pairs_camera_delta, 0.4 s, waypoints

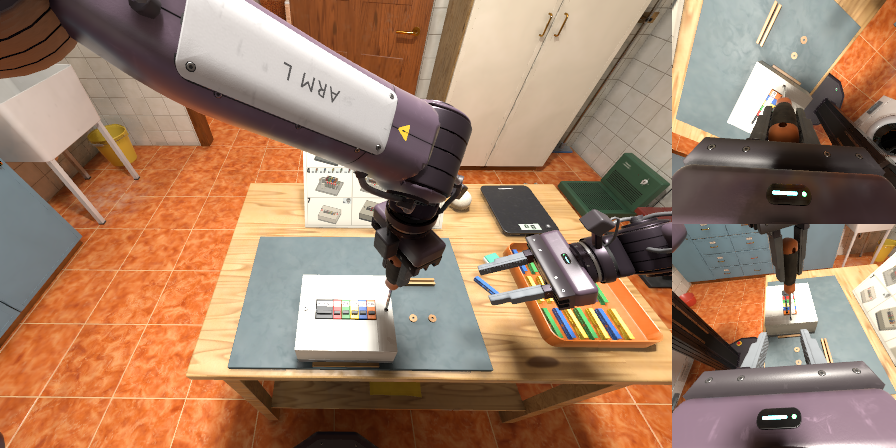R 264 101 473, -86 33 39, 2 -74 67, 46. L 104 80 484, 1 68 74, 46 65 -61, 33. Base. Camera 651, 0 -67 -74

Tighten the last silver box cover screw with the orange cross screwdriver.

R: position x=+0 y=+0 z=+0 | L: position x=+0 y=+1 z=+3 rotation rx=+0.3 ry=+33.9 rz=+37.5 grip=-32 | base forward=+0 left=+0 turn_left=+0.0
